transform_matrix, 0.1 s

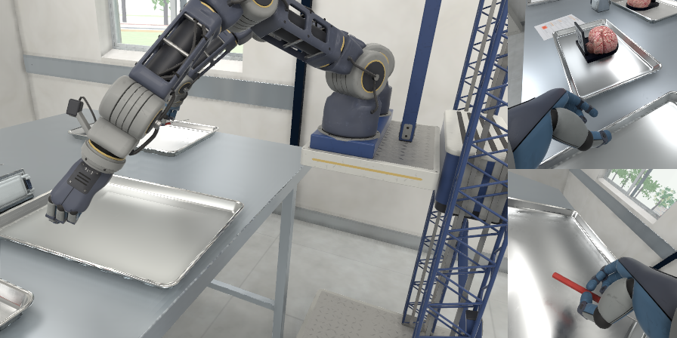R 846 87 66, 27 14 -95, 48 -88 0, 1, tips 15 27 91, 16 44 92, 6 37 55, -8 35 49. L 542 737 125, 58 -27 -77, 6 -93 37, 16, tips 13 -19 105, 13 -60 105, 5 -37 62, -9 -34 56. Camera 38 1111 436, 37 -84 -38, -91 -42 4
right matrix: 0.835 0.482 0.266 0.846 0.460 -0.876 0.145 0.087 0.303 0.002 -0.953 0.066; gripper: 0.001; thumb: 0.015 0.027 0.091; index: 0.016 0.044 0.092; middle: 0.006 0.037 0.055; ring: -0.008 0.035 0.049
left matrix: 0.809 0.055 0.585 0.542 0.256 -0.929 -0.267 0.737 0.528 0.366 -0.766 0.125; gripper: 0.016; thumb: 0.013 -0.019 0.105; index: 0.013 -0.060 0.105; middle: 0.005 -0.037 0.062; ring: -0.009 -0.034 0.056

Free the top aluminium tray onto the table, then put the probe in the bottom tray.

right matrix: 0.817 0.512 0.264 0.875 0.488 -0.859 0.155 0.073 0.306 0.002 -0.952 0.050; gripper: 0.000; thumb: 0.015 0.031 0.089; index: 0.016 0.041 0.089; middle: 0.005 0.037 0.055; ring: -0.008 0.034 0.050
left matrix: 0.809 0.055 0.585 0.542 0.256 -0.929 -0.267 0.737 0.528 0.366 -0.766 0.124; gripper: 0.017; index: 0.013 -0.059 0.105; ring: -0.009 -0.033 0.056
